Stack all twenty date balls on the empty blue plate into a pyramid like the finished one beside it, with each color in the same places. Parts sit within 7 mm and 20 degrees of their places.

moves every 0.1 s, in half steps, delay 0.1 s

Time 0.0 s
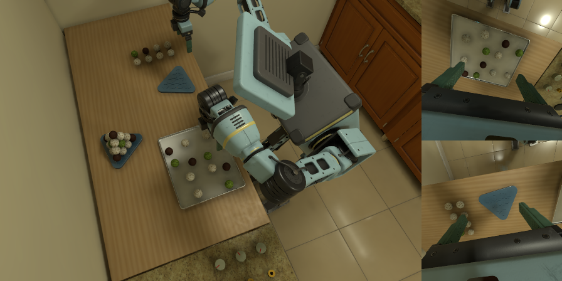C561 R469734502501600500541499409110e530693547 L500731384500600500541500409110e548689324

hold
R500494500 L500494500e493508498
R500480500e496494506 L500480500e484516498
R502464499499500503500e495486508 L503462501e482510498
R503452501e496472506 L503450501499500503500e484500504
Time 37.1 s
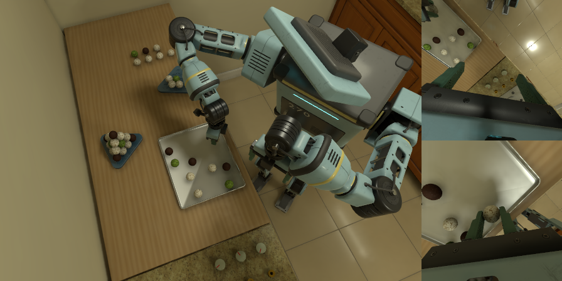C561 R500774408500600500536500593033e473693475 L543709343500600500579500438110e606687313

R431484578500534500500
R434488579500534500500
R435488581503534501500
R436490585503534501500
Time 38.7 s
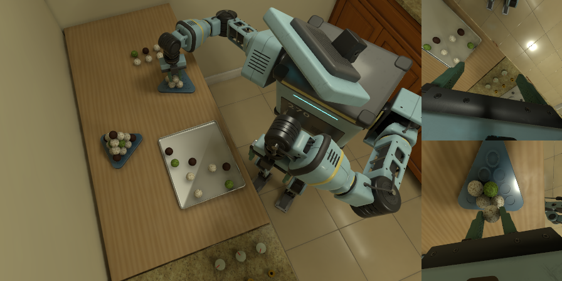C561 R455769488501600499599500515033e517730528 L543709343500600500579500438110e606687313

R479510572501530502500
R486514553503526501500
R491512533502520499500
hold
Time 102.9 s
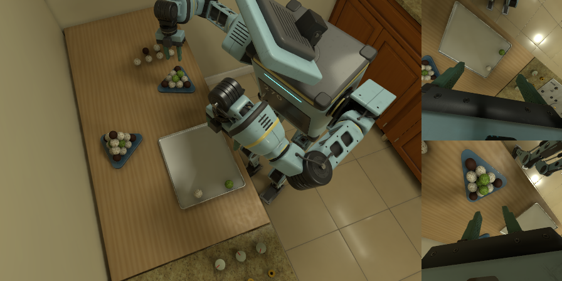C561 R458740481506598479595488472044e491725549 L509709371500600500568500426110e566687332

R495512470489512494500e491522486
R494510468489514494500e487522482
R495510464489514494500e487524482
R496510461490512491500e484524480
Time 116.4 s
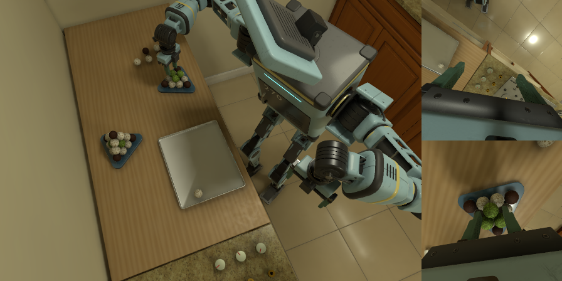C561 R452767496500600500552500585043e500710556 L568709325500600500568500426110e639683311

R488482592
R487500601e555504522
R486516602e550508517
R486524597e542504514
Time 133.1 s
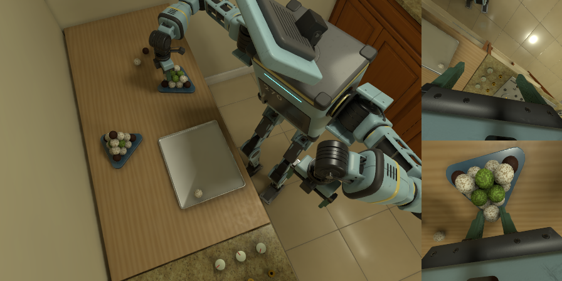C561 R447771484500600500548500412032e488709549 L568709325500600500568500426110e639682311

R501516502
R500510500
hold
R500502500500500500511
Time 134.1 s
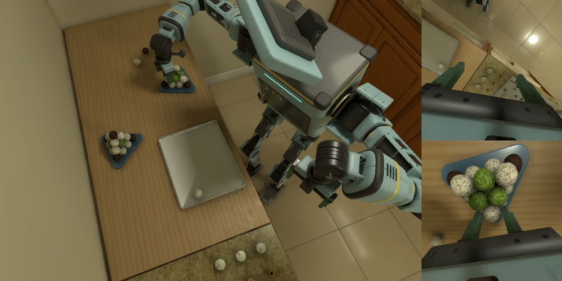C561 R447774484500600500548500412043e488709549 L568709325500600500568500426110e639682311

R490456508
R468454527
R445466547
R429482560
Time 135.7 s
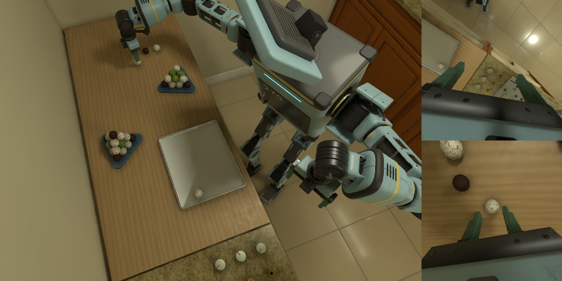C561 R404775520500600500548500412043e477709540 L568709325500600500568500426110e639683311

hold
R500522500
R497542499500500500497
R497542499
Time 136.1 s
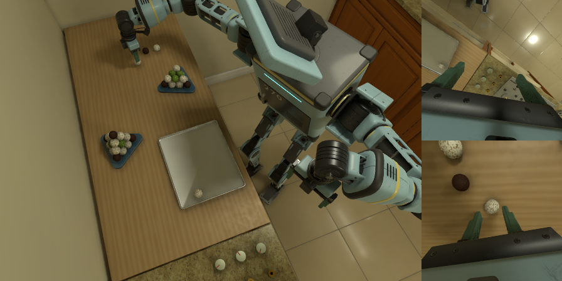C561 R403780520500600500548500412041e477709539 L568709325500600500568500426110e639683311

R500528500500500500497
R502516499
R500508500500500500497
R500504500
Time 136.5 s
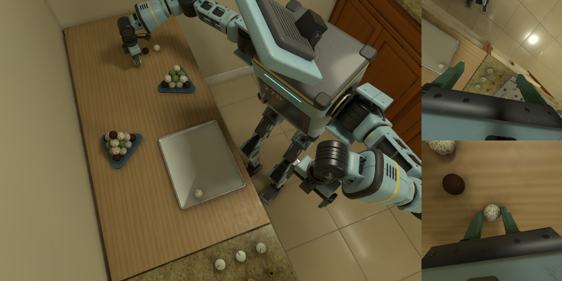C561 R403784520500600500548500412035e476710538 L568709325500600500568500426110e639682311

R500502500500500500497
hold
R500500500
R500496500
R503476497
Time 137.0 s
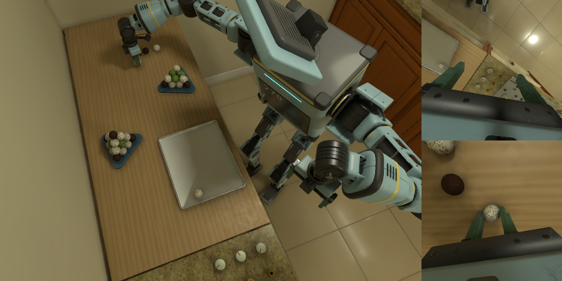C561 R403784520500600500548500412033e476710538 L568709325500600500568500426110e639683311

R512452491
R534442476
R558442461
R573446451500502500500e541502540
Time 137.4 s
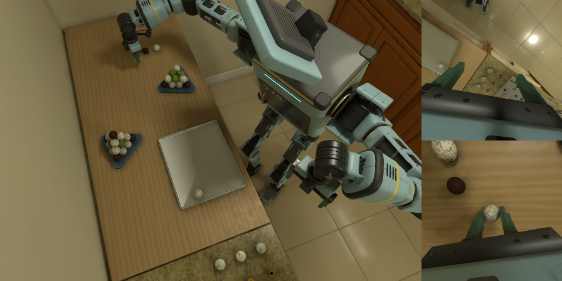C561 R411772515500600500548500412033e482708544 L568709325500600500568500426110e639682311

R580452446e541506536
R583458443e533504526
R586460439e530504523
R588466438
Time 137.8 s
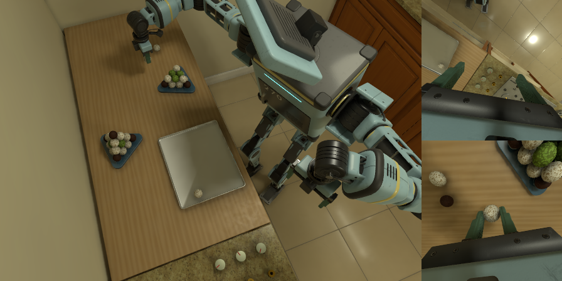C561 R426764504499600501548501412033e490709550 L568709325500600500568500426110e639682311

R588470438
R583476443
R574484448
R559496458
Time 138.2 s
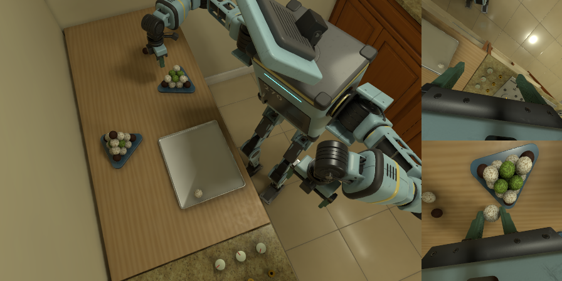C561 R444757492499600501548501412033e492709552 L568709325500600500568500426110e639682311

R542506471497500499500
R522508485
hold
hold
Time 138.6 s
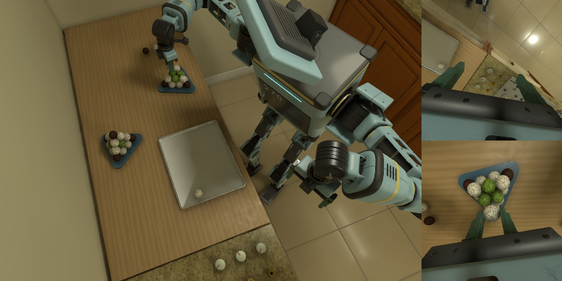C561 R452758487499600500547500412033e493709552 L568709325500600500568500426110e639682311

hold
R500520500e500510500
R500540500
R500540500
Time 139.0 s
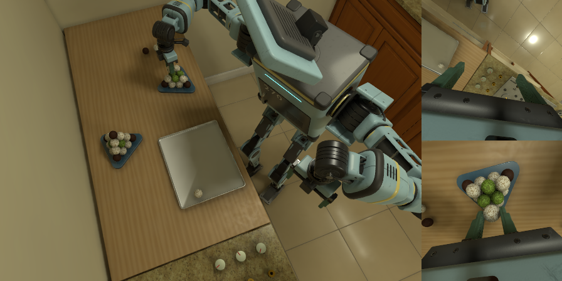C561 R452762486500600500547500412033e493710552 L568709325500600500568500426110e639682311

R500528500
R500516500
R500510500
hold
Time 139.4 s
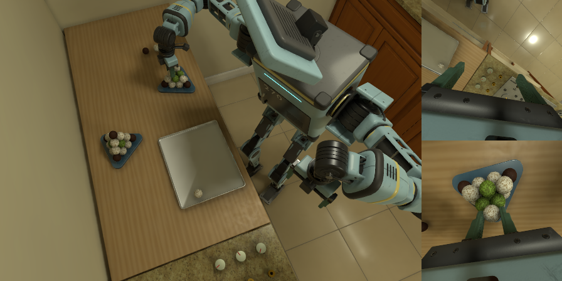C561 R452767487500600500547500412033e493710552 L568709325500600500568500426110e639682311

R498502501500500500511
hold
hold
hold
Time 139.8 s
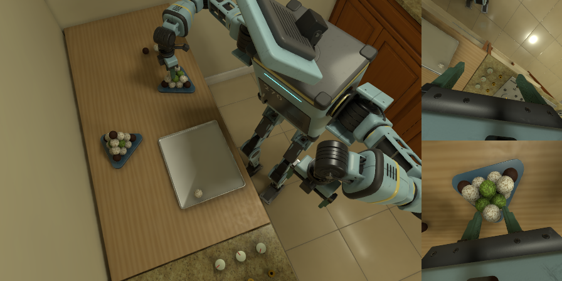C561 R452767487500600500547500412044e493710552 L568709325500600500568500426110e639682311

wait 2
R502476499
R500454504
R488454530
R475466557
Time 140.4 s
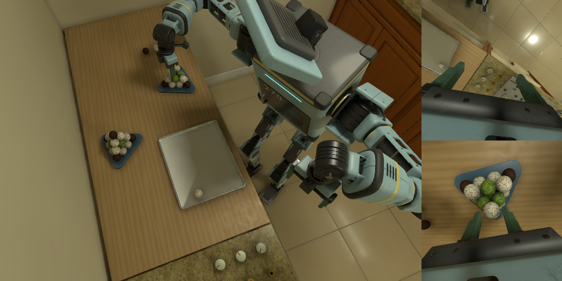C561 R451761488500600500548500412044e494710553 L568709325500600500568500426110e639682311

R465484578e532508518
R462502590e532510516
R460516592502500499500e529506515
R460522590e527500513
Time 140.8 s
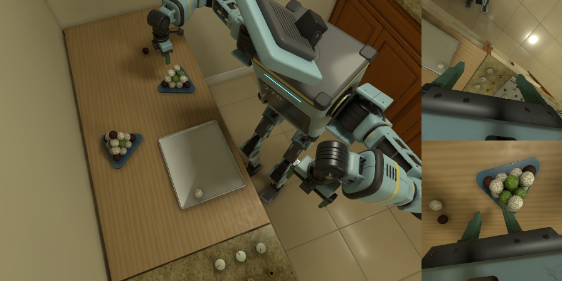C561 R444758505500600500548500412044e501711557 L568709325500600500568500426110e639682311

R462528590e521502509
R462528590e513502506
R463532587e508502503
R464536585e500502500
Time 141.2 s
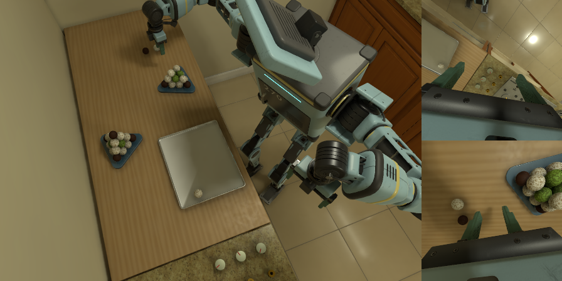C561 R434765527500600500548500412044e504711558 L568709325500600500568500426110e639682311

R466538579e495502498
R468536568e490502495
R477532552
R484526536
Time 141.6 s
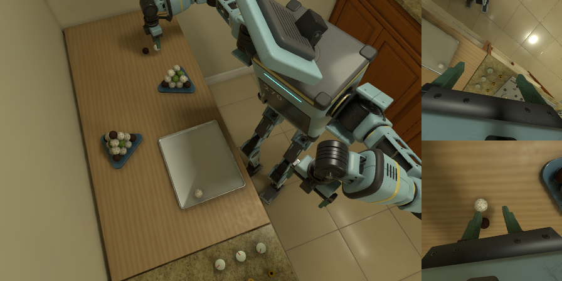C561 R427773542500600500548500412044e503712557 L568709325500600500568500426110e639683311

R490512519
hold
hold
hold
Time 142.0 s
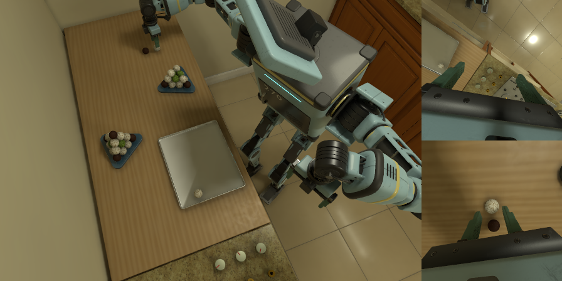C561 R426775544500600500548500412044e502712557 L568709325500600500568500426110e639683311

R500522500
R500542500500498500497
R499540498
R500528500500500500497
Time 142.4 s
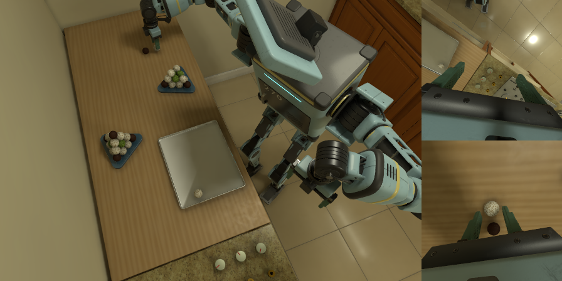C561 R426781544500600500548500412041e501712557 L568709325500600500568500426110e639683311

R500516500
R500508500500500500497
R500504500
R500502500500500500497
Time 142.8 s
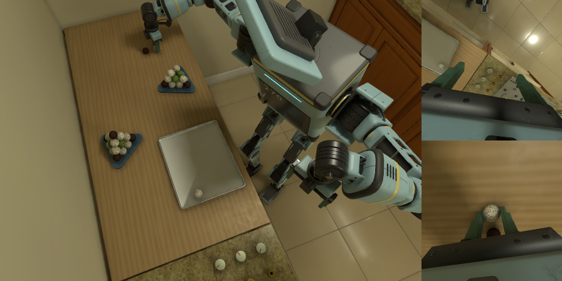C561 R426784544500600500548500412035e501712556 L568709325500600500568500426110e639683311

hold
hold
R502476495
R506454487e513502506
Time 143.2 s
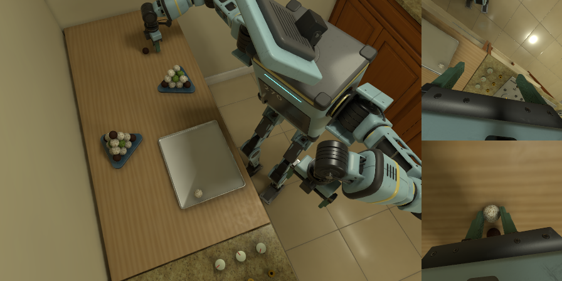C561 R426784544500600500548500412033e501712557 L568709325500600500568500426110e639683311

R521446466500500500497
R536446443500500500496
R543450428500500500508
R548458419e516500507
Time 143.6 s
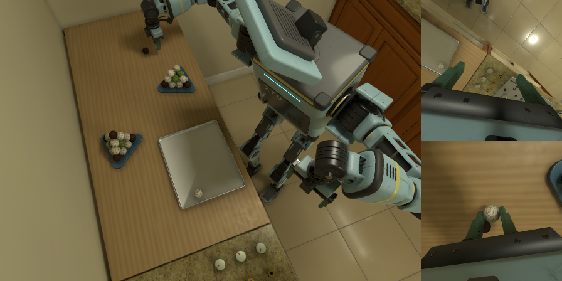C561 R433770533500600501548501412032e506711559 L568709325500600500568500426110e639683311

R551462414e513504506
R551466414e505500502
R552470413e497500499
R552470412e487500494
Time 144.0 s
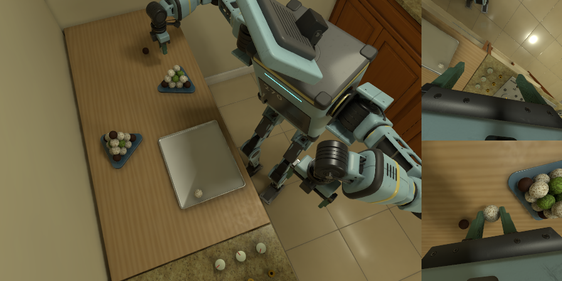C561 R443764517500600501548501412032e507711559 L568709325500600500568500426110e639683311

R551472410e480500493
R552478412e475498490
R549484417e469496486
R546490425e466496485
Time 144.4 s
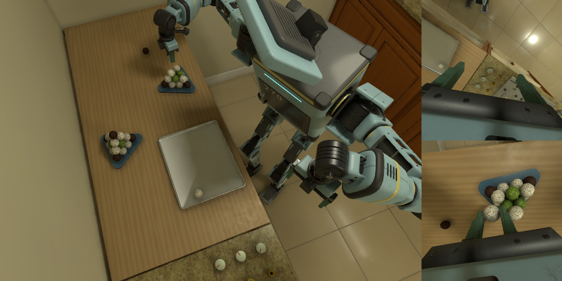C561 R456758496500600501548501412032e502711557 L568709325500600500568500426110e639683311

R535498441e472498487
R523506459
R511508479
hold
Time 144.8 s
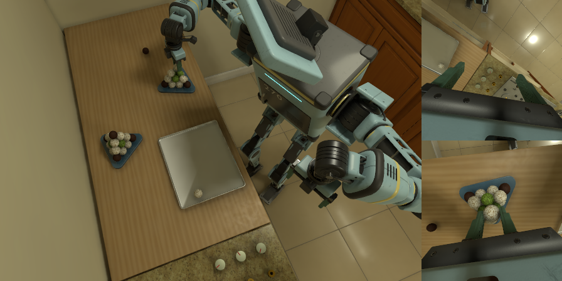C561 R461758487500600501548501412032e497710554 L568709325500600500568500426110e639682311

R500500500498500501500
hold
R501504502
R498520501
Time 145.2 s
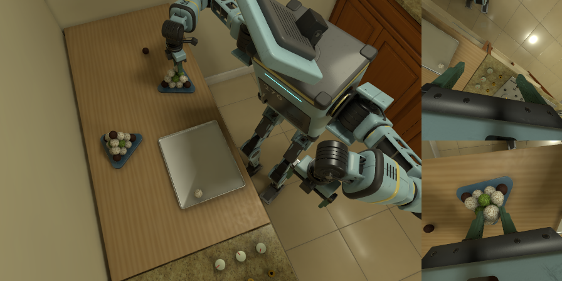C561 R461758486500600500548500412032e497710555 L568709325500600500568500426110e639682311

R498538501
R500538500
R500528500
R500518500
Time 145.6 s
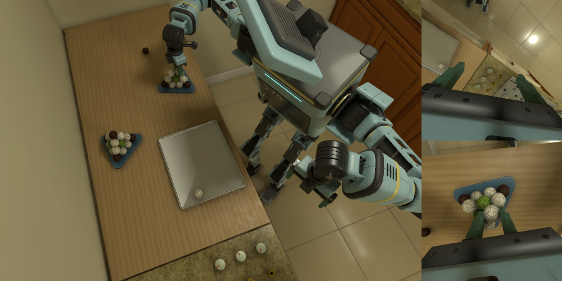C561 R461765486500600500548500412032e497710555 L568709325500600500568500426110e639682311

R500508500
R500504500
R500502500500500500511
hold
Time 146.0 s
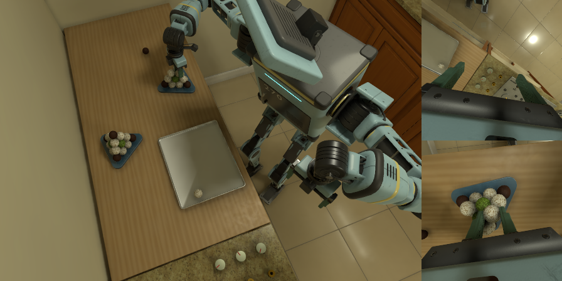C561 R461767486500600500548500412032e497710555 L568709325500600500568500426110e639682311

hold
hold
hold
hold
R501476497
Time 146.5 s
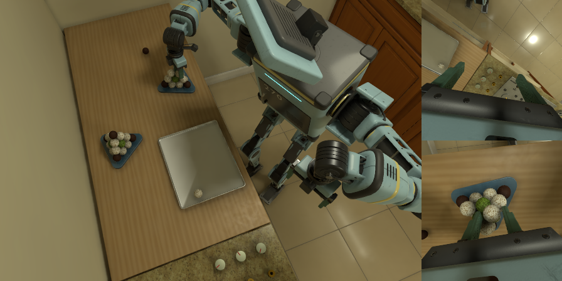C561 R461767486500600500548500412043e497710555 L568709325500600500568500426110e639682311

R502452489
R501448459500494500500
R503458424500486500500
R505472402500482500500
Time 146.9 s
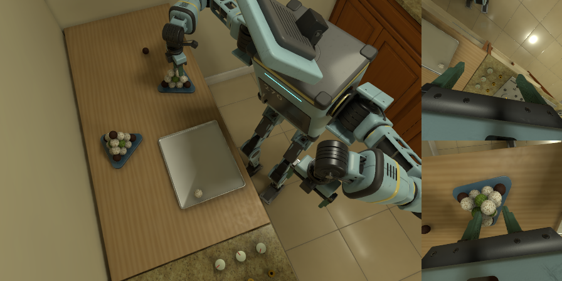C561 R462758480500600500551500414043e489708550 L569709325500600500568500426110e639682311

R506486393500482500500
R508498392500484500500
R510502391500484500500
R512506391500482500500
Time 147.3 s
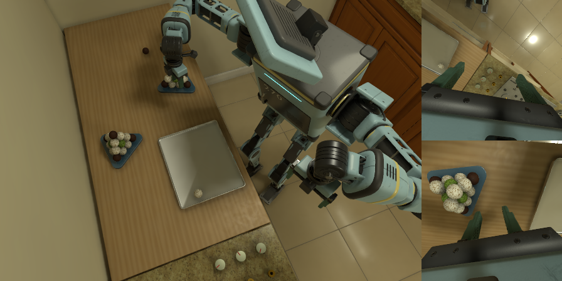C561 R463756454500600500563501422043e470706531 L568709325500600500568500426110e639682311

R514510392500482500500e438488400
R514512392498482501500e449486395
R514510392498482501500
R517512393498482501500
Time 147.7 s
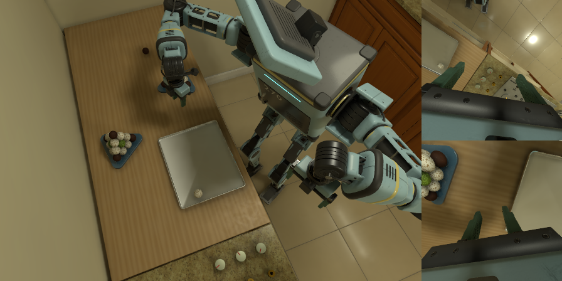C561 R467758431500600500573500432043e458704507 L568709325500600500568500426110e639682311

R517518395500484500500
R517516395500484500500
R519518394499482498500e491500392
R522518395498482501500e500500393
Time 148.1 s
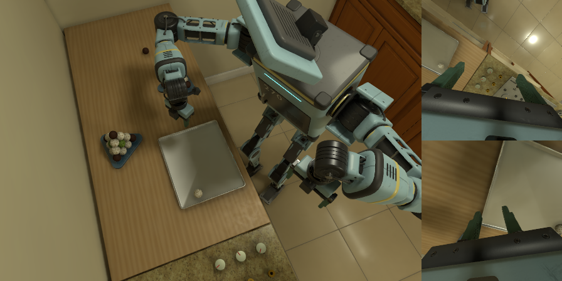C561 R470761410500600501580500440043e454704483 L568709325500600500568500426110e639682311

R523518397498482501500e507506395
R523518397498482501500e514508398
R525522396500484500500e523512397
R526520396498484501500e530510399
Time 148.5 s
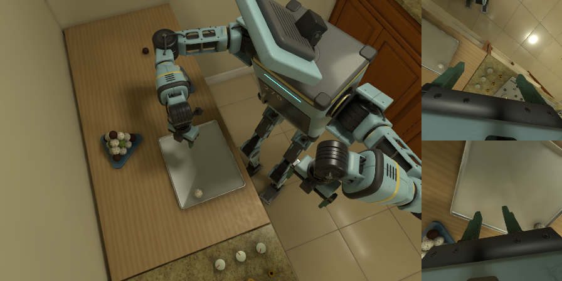C561 R475765388500600500588500452043e457706459 L568709325500600500568500426110e639682311

R527522398498482501500
R527522398500482500500
R528520399500482500500
R528520406498482501500
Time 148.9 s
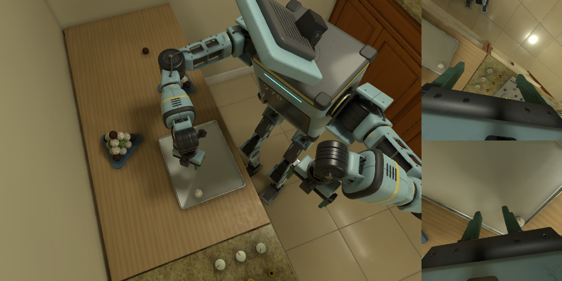C561 R481770365500600501593500464043e467710437 L568709325500600500568500426110e639682311

R525518415498484501500
R520516435498486501500
R513510454498488501500
R506504476
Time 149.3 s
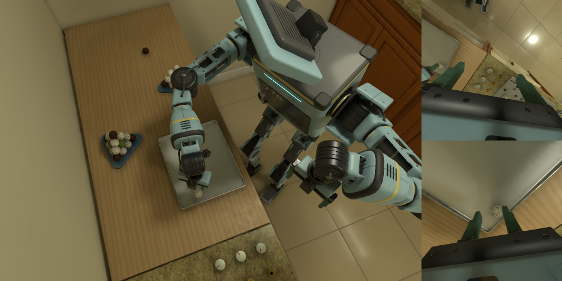C561 R487774347500600500597500476043e478713424 L568709325500600500568500426110e639682311

R502502493500498500500
hold
hold
R498522501e502504499
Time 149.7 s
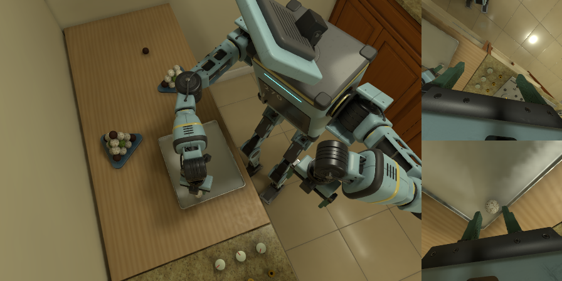C561 R487774346500600500597500477043e479713423 L568709325500600500568500426110e639682311

R500542500500500500497e504514499
R500542500
R500530500501500502497
R500516500
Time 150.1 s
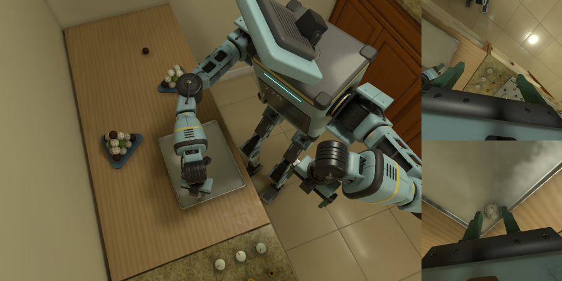C561 R487782346500600500597500477038e480716422 L568709325500600500568500426110e639682311

R500508500500500500497
hold
R500500500500500500497
hold
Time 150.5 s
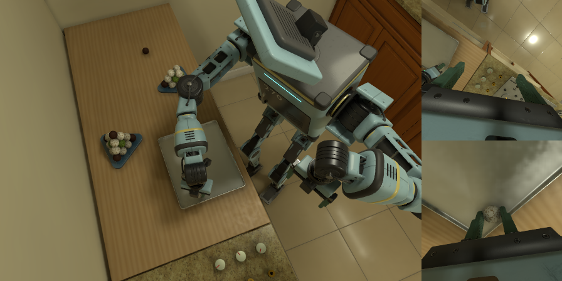C561 R487783346500600500597500477033e480717422 L568709325500600500568500426110e639682311

hold
R498478505
R493456516
R484450542498498501500
R476458571499496498500
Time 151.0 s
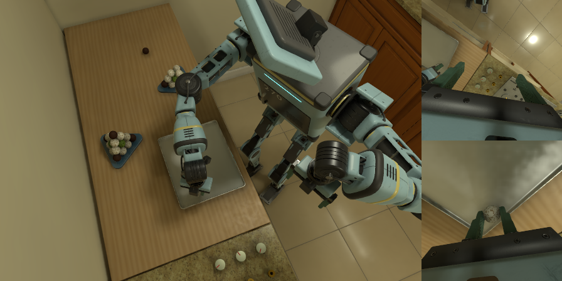C561 R486777349499600500597501477033e475713427 L568709325500600500568500426110e639682311

R467464588499496498500e435474583
R466468595500496500500e442474589
R469470598502496499500e448478595
R470472599502496499500e456482596
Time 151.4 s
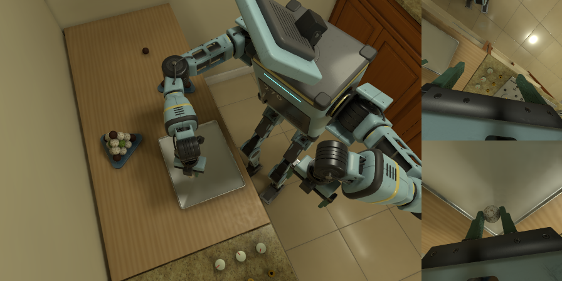C561 R478768370500600499598500480033e462707446 L568709325500600500568500426110e639682311

R470478601502496499500e463488598
R470478601500496500500e470488599
R470478601500496500500e477488601
R473482602502496499500e484492603
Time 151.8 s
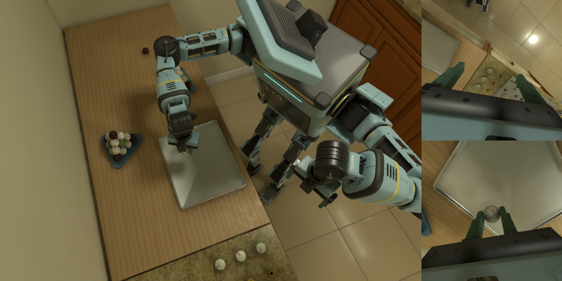C561 R472764392499600499599501483033e455705468 L568709325500600500568500426110e639683311

R475482602502496499500e491492604
R475482602502496499500e498494606
R477484603502496499500e505496609
R479484602502496499500
